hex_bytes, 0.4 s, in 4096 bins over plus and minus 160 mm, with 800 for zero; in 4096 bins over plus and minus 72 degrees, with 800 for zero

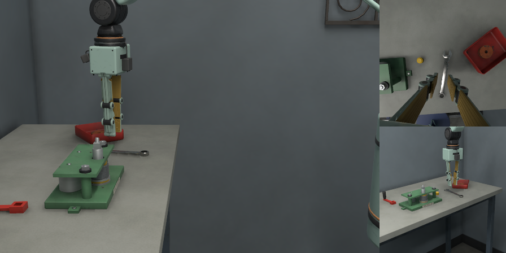R -231 352 1386, -1 100 0, 23 0 97, 35. Base. Camera 440, 0 25 97, 100 0 0

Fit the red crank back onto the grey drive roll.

8753F06748058017BCAFE800800800
